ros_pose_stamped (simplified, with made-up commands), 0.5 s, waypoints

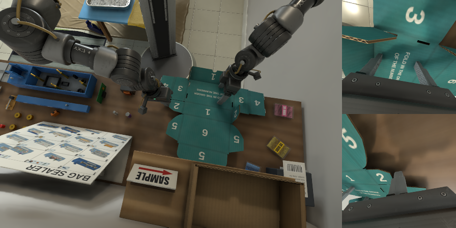R 557 -90 807, 16 31 -94, -42 -84 -35, 0. L 570 156 804, 17 -26 -95, 87 -41 26, 84. Base. Camera 781 -104 1456, -26 3 -97, 23 97 -3
right_pose: {position: {x: 0.5574, y: -0.0904, z: 0.8069}, orientation: {x: -0.958, y: 0.226, z: -0.041, w: 0.170}}
right_gripper: {position: 0.0000}
left_pose: {position: {x: 0.5702, y: 0.1560, z: 0.8043}, orientation: {x: 0.841, y: 0.519, z: 0.003, w: 0.155}}
left_gripper: {position: 0.0843}
base: {forward: 0.0000, left: 0.0000, turn_left: 0.000}

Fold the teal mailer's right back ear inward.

right_pose: {position: {x: 0.5655, y: -0.0779, z: 0.8141}, orientation: {x: -0.959, y: 0.222, z: -0.040, w: 0.170}}
left_pose: {position: {x: 0.5727, y: 0.1559, z: 0.7973}, orientation: {x: 0.843, y: 0.517, z: -0.006, w: 0.144}}
